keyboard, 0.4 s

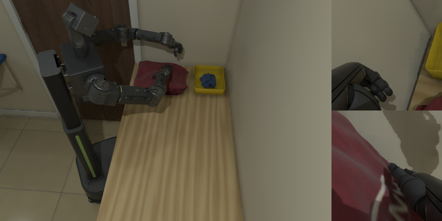R 5 1235 1385, 7 95 30, 21 -31 93, 25, tips 47 87 62, 22 120 82, 3 129 86, -14 122 82, -33 105 70. L 91 1091 1454, 5 100 6, -65 8 -76, 30, tips 12 -18 104, 18 -60 105, 3 -60 105, -10 -61 102, -23 -62 91. Base. Camera 1265, 0 76 65, 100 -1 0

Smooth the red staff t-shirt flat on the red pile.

R> f6 w9 L> x1
